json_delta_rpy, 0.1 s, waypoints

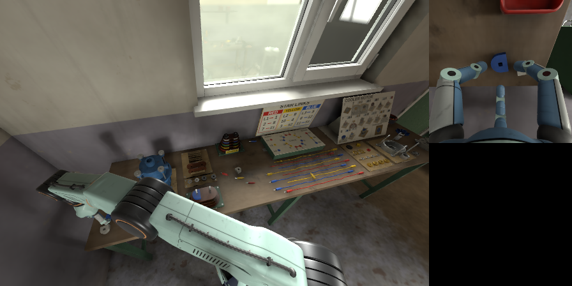R 452 510 769, 0 1 -100, -73 68 0, 55, tips 0 -35 146, 31 17 147, -31 18 146. Base. Head -26 46. Camera 51 175 1428, 63 -30 -72, -44 -90 0

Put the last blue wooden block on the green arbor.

{"arm": {"position": {"x": 0.8, "y": -4.3, "z": -19.8}, "rotation": {"roll": 0.1, "pitch": -0.1, "yaw": -0.7}, "thumb": {"thumb_x": 0.0, "thumb_y": 0.8, "thumb_z": 0.0}, "index": {"index_x": 0.1, "index_y": 0.0, "index_z": -0.1}, "middle": {"middle_x": -0.1, "middle_y": 0.0, "middle_z": -0.1}}, "base": {"forward": 0.0, "left": 0.4, "turn_left": 0.0}}
